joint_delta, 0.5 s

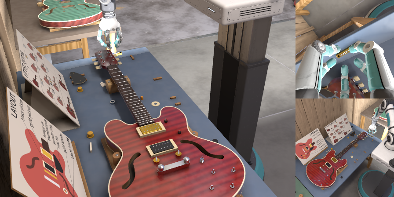R joints 40 54 100 1 25 -136, 458 -333 63, 1 0 -100, -10 100 0, 45, tips 0 -30 146, 28 -10 145, 18 25 145, -18 25 145, -28 -9 145. Torso joints 884. Base. Camera 855 1221 802, -29 -77 -56, -93 37 -3

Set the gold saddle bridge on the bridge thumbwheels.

R508504516503481496503t500498502i502500501m501502501r499501501l499500501
